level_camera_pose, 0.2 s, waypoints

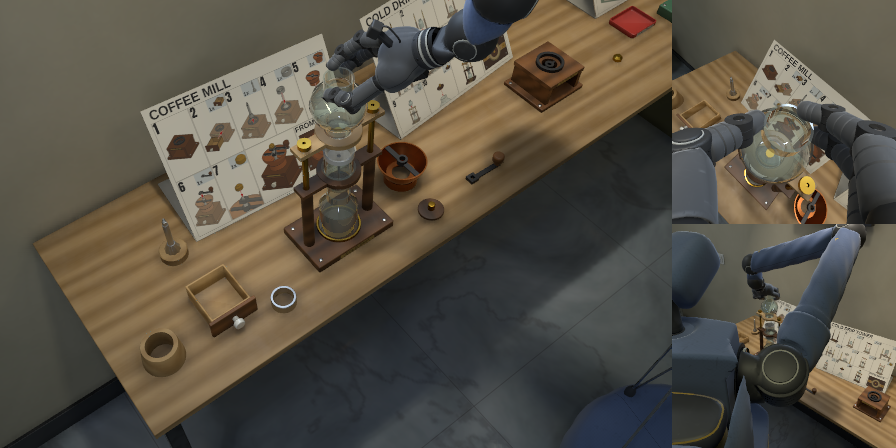R 3 844 923, -72 61 32, 26 -18 95, 38, tips 0 -31 176, 15 22 175, -15 38 179. Base. Camera 2059, 0 81 59, 100 0 0
R501711481428561532526482595038t500500500i500500500m500500500 B500500500

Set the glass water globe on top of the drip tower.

R501715481427560532526481595023t500513496m500484496 B500500501
